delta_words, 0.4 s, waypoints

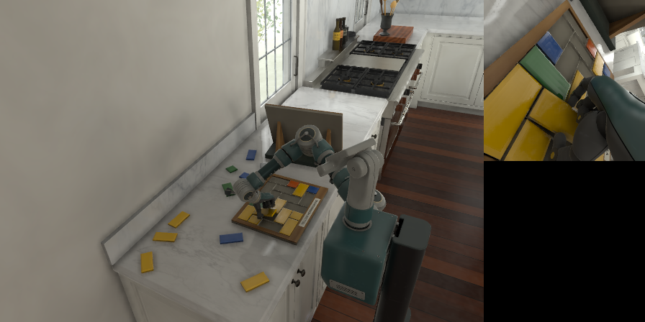R 35 1084 1204, 23 96 -14, 50 1 87, 26, tips 16 19 107, 16 75 107, 6 45 62, -10 43 56, -22 42 51. Base. Camera 1110, -4 55 83, 100 6 0

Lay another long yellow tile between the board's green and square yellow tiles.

R left 2 down 4 away 1 tipaway 0 close 15t501515496i502486495m500499500r500500500l500500500 B500500500
